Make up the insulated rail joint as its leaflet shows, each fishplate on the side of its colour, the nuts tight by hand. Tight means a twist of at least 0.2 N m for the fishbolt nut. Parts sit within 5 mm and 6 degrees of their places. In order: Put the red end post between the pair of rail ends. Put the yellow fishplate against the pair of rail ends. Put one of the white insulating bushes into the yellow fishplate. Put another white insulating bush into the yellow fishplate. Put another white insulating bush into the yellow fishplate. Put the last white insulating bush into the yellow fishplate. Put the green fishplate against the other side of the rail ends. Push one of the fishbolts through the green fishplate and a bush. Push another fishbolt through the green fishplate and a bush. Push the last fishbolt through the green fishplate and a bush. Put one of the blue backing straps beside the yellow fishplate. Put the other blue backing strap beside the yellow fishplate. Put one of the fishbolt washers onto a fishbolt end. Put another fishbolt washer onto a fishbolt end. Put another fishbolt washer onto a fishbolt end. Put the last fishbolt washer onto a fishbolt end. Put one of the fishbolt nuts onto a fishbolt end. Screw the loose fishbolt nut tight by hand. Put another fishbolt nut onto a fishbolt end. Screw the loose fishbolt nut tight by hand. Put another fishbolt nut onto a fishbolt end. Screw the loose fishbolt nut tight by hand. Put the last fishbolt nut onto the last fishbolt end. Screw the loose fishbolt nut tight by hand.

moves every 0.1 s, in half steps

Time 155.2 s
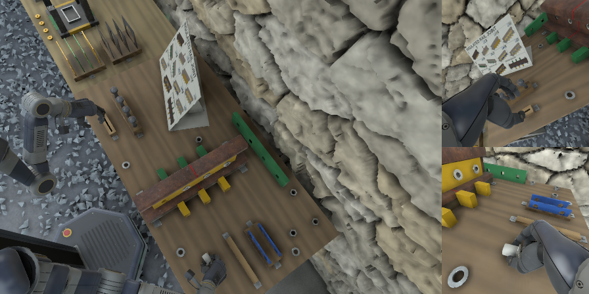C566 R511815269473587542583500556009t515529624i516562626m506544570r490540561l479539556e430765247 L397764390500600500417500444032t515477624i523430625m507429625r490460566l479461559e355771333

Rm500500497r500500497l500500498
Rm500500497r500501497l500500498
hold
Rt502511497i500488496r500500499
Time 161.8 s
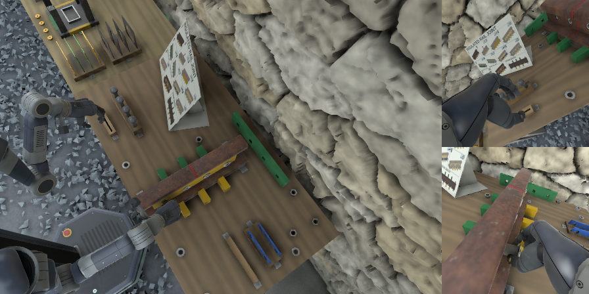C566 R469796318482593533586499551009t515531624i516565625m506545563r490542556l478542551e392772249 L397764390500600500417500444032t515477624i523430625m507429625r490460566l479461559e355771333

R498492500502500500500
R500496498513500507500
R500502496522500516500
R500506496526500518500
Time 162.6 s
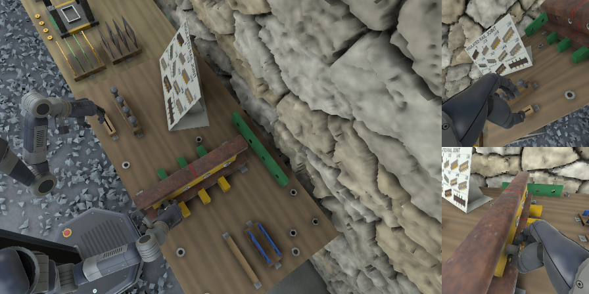C566 R468797319469579553586500550009t515531624i516565625m506545563r490542556l478542551e391772250 L397764390500600500417500444032t515477624i523430625m507429625r490460566l479461559e355770333

R493502509
hold
hold
Rt502516495i502484495r500501500
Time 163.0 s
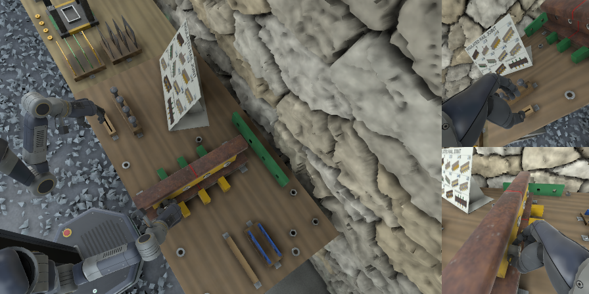C566 R467797320469579553586500550009t515531624i516565625m506545563r490542556l478542551e391772249 L397764390500600500417500444032t515477624i523430625m507429625r490460566l479461559e355770333

Rt501505499i501495499
Rt500499500i500501500r500499500
Rt500498500i500502500r500499500
Rt501497500i500503500
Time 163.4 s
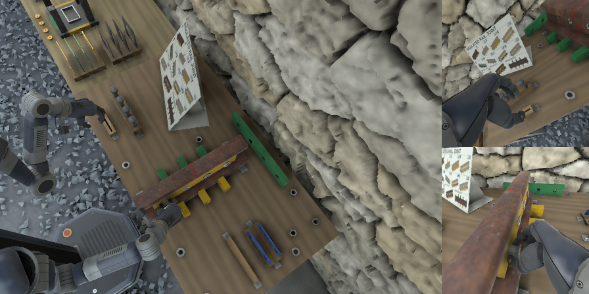C566 R467797320469579553586500550012t514529624i516567625m506545563r490542556l478542550e391772250 L397764390500600500417500444032t515477624i523430625m507429625r490460566l479461559e355771333

Rt501497500i500504500
Rt501490500i500507500m500499505r500500503l501498502
Rt501489500m500498507r500499503l500498505
Rt502489500m500498507r500499507l500499504
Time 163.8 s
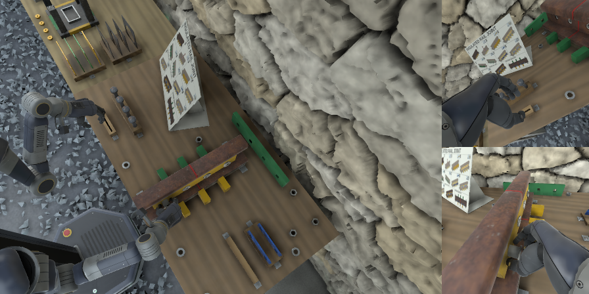C566 R467797320469579553586500550022t513521624i516573625m506544567r490541558l478540553e391772250 L397764390500600500417500444032t515477624i523430625m507429625r490460566l479461559e355771333

Rt502493500i499501500m500500506l500499506
R498498498t503495500m500500505
R505498487r500500502l501500504
R512500477t503499501r500500502
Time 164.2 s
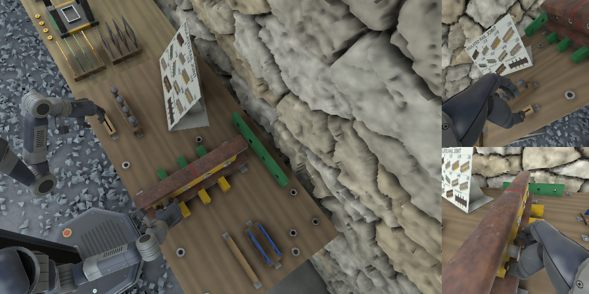C566 R468797319469579553586500551029t515515624i515574625m506543574r490541564l478539559e391772250 L397764390500600500417500444032t515477624i523430625m507429625r490460566l479461559e355771333

R517500470t500503501
R517500472t499505500r500500502
R510500483t499504500
R501500494
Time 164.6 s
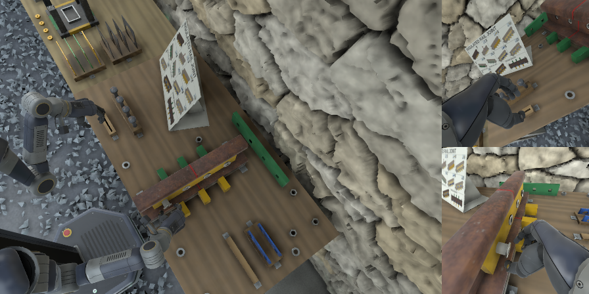C566 R471797314469579553586500550025t515518624i515574625m506543574r490541566l479540560e392772250 L397764390500600500417500444032t515477624i523430625m507429625r490460566l479461559e355771333

hold
hold
Rt499508500i500492500
R498498498t500512500i501488500
Rt500512500i501488500
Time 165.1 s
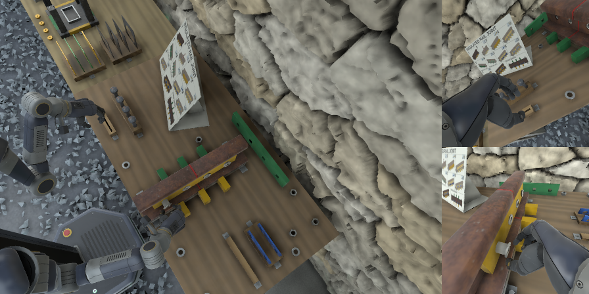C566 R471797314469579553586500550015t515525625i515568626m506543574r490541566l479540560e392772250 L397764390500600500417500444032t515477624i523430625m507429625r490460566l479461559e355771333

Rt500503499i500496499r500500499
Rt501509497i501490497m500500498r500500498l500500498
Rt500499500i500499500m500500501r499500500l500499500
Rt500507499i501493499m500500499r500500499l500500499
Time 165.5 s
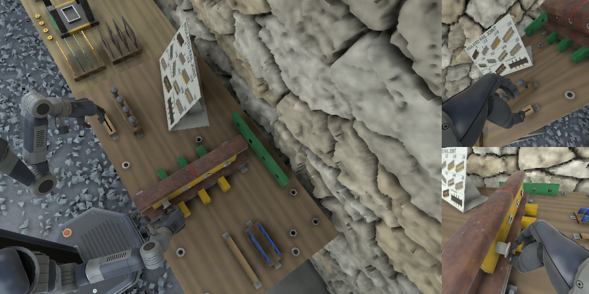C566 R471797314469579553586500550001t516534623i516558624m507543573r490540565l479539559e392772250 L397764390500600500417500444032t515477624i523430625m507429625r490460566l479461559e355771333

Rt501512496i502488496m500500497r500500497l500500498
Rt499500501i499502501m500500501r500500501l500500501
Rt500500501i500501500m500500501r500500501l500500501
R496498504t499494503i498508503m500500502r500500502
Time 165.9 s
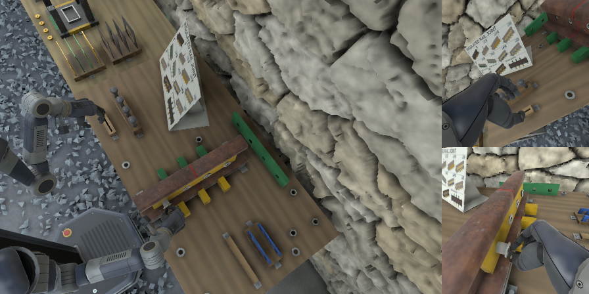C566 R471797314469579553586500550000t515536623i516556624m507543573r490540565l479539559e392772250 L397764390500600500417500444032t515477624i523430625m507429625r490460566l479461559e355771333

R491498511t500496501i499505501
R485498516
R484500520
R486500519
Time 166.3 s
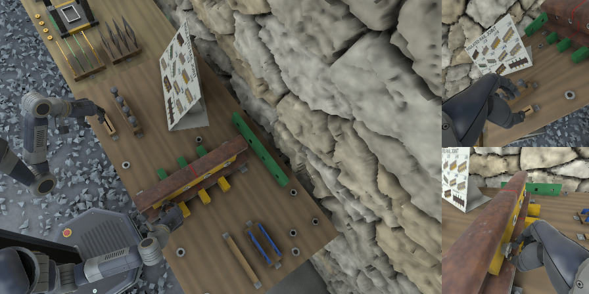C566 R469797317469579553586500550004t515533624i516561625m507543574r490540566l478539559e391772250 L397764390500600500417500444032t515477624i523430625m507429625r490460566l479461559e355771333

R488498517
R489498513
hold
hold
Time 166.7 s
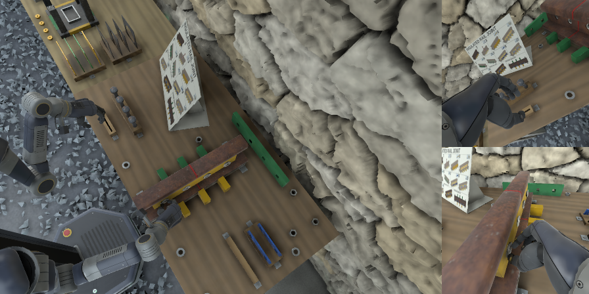C566 R468797319469579553587500550004t514533624i515561625m507543574r490540566l478539559e391772249 L397764390500600500417500444032t515477624i523430625m507429625r490460566l479461559e355771333

hold
hold
R507492485
R523486468
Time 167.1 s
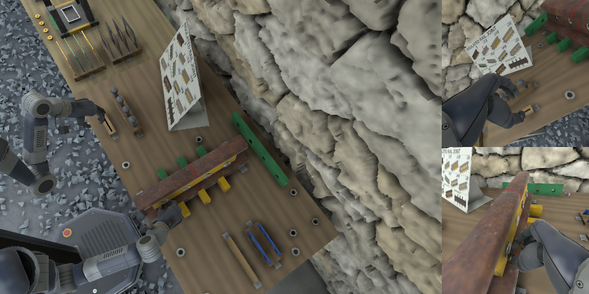C566 R469796317469579553586500550004t515533624i515561625m507543574r490540566l478539559e391772250 L397764390500600500417500444032t515477624i523430625m507429625r490460566l479461559e355771333

R549484451
R569488441
R580494440
R585498443
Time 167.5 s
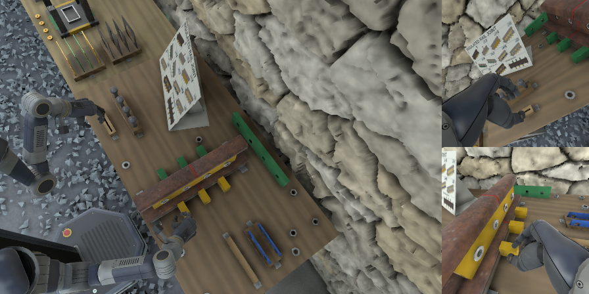C566 R482794307469579553586500550004t515533624i515561625m507543574r490540566l478539559e402772252 L397764390500600500417500444032t515477624i523430625m507429625r490460566l479461559e355771333

R585498447
R581498450e578488494
R566498459
R545498469
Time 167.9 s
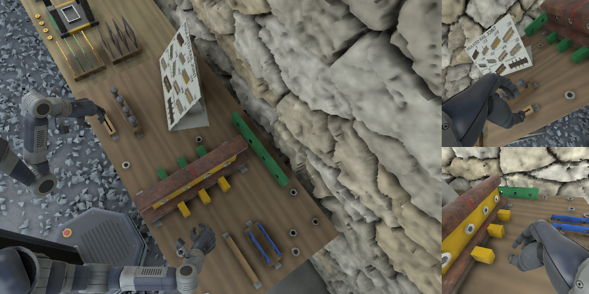C566 R501794295468578553586500551004t515533624i515561625m507543574r490540566l478539559e418770252 L397764390500600500417500444032t515477624i523430625m507429625r490460566l479461559e355771333

R523498486
R506498495
hold
hold
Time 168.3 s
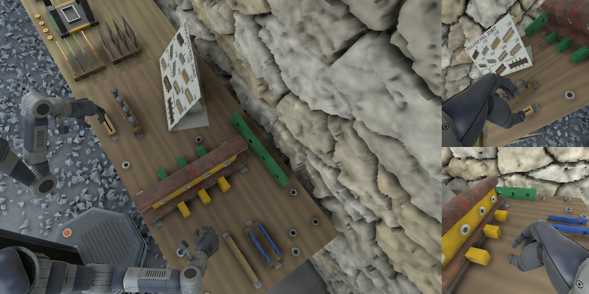C566 R503794294469579553586500551004t515533624i515561625m507543574r490540566l478539559e422769252 L397764390500600500417500444032t515477624i523430625m507429625r490460566l479461559e355771333

hold
hold
B502501500
B509502500
B520504500
